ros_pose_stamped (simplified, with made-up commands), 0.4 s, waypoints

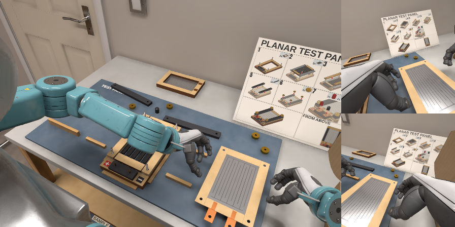R 463 -395 73, 2 50 -87, 100 -8 -2, 37, tips 15 20 125, 21 73 126, 4 70 125. L 462 -205 72, 2 -50 -86, -100 -8 2, 44, tips 15 -8 124, 21 -85 125, 5 -49 112. Base. Camera 64 -313 614, 66 35 -67, 47 -88 0
right_pose: {position: {x: 0.4625, y: -0.3946, z: 0.0731}, orientation: {x: -0.710, y: -0.655, z: -0.183, w: 0.183}}
right_gripper: {position: 0.0367}
right_thumb: {thumb_x: 0.0150, thumb_y: 0.0197, thumb_z: 0.1245}
right_index: {index_x: 0.0212, index_y: 0.0729, index_z: 0.1259}
right_middle: {middle_x: 0.0039, middle_y: 0.0698, middle_z: 0.1255}
left_pose: {position: {x: 0.4619, y: -0.2050, z: 0.0721}, orientation: {x: 0.710, y: -0.654, z: 0.184, w: 0.186}}
left_gripper: {position: 0.0443}
left_thumb: {thumb_x: 0.0147, thumb_y: -0.0078, thumb_z: 0.1241}
left_index: {index_x: 0.0208, index_y: -0.0851, index_z: 0.1252}
left_middle: {middle_x: 0.0049, middle_y: -0.0492, middle_z: 0.1122}
base: {forward: 0.0000, left: 0.0000, turn_left: 0.000}

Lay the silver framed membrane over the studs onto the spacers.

right_gripper: {position: 0.0478}
right_thumb: {thumb_x: 0.0151, thumb_y: 0.0077, thumb_z: 0.1243}
right_index: {index_x: 0.0213, index_y: 0.0852, index_z: 0.1258}
right_middle: {middle_x: 0.0050, middle_y: 0.0550, middle_z: 0.1189}
left_gripper: {position: 0.0397}
left_thumb: {thumb_x: 0.0147, thumb_y: -0.0077, thumb_z: 0.1240}
left_index: {index_x: 0.0207, index_y: -0.0853, index_z: 0.1252}
left_middle: {middle_x: 0.0050, middle_y: -0.0389, middle_z: 0.1025}
